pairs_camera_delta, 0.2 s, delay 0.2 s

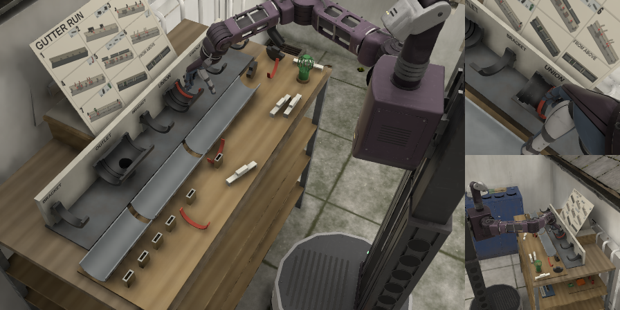R -99 -203 1504, 14 79 60, -86 -20 46, 79, tips 12 -7 104, 18 85 105, 3 85 105, -10 85 102, -23 84 88. Base. Camera 1116, 2 -66 -75

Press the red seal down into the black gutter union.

position x=-27 y=-26 z=+2 rotation rx=+9.9 ry=-3.3 rz=+4.3 grip=-8 thumb thumb_x=+0 thumb_y=+9 thumb_z=+2 index index_x=+0 index_y=-3 index_z=+2 middle middle_x=+0 middle_y=-2 middle_z=+0 ring ring_x=+0 ring_y=-2 ring_z=+0 little little_x=+0 little_y=-1 little_z=+1 | base forward=+0 left=+0 turn_left=+0.0
